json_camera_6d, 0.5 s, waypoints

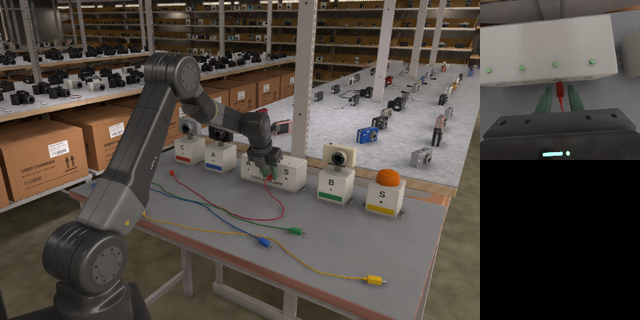R 105 51 1307, 24 71 66, 84 20 -51, 30. Base. Camera 570, 0 -94 -35
{"arm": {"position": [0.105, 0.051, 1.307], "rotation": [0.495, -0.673, 0.549, 0.836, 0.195, -0.513], "gripper": 0.030}, "base": [0.000, 0.000, 0.000]}

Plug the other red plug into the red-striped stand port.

{"arm": {"position": [0.101, 0.045, 1.300], "rotation": [0.495, -0.671, 0.552, 0.836, 0.195, -0.513], "gripper": 0.030}, "base": [0.000, 0.000, 0.000]}
